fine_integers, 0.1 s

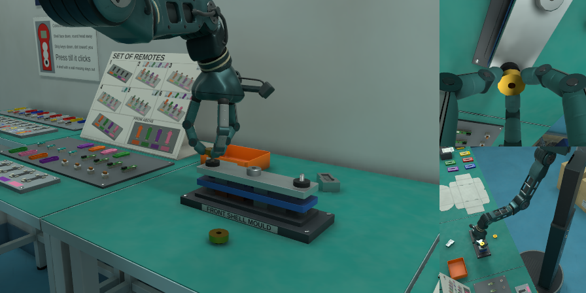R 320 376 105, -10 -10 -99, -75 -64 14, 23, tips 0 -21 151, 16 9 150, -17 10 150. Base. Camera 246 -392 313, 11 96 -25, 99 -11 0
31992,37645,10536,27345,-12623,-747,2279,0,-2080,15110,1636,945,14990,-1680,970,15006,0,0,0

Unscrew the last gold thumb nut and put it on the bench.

32019,37764,10724,28102,-11217,-729,2677,0,1535,12607,-2058,-1452,11591,2109,-1423,11605,-6,-1,3
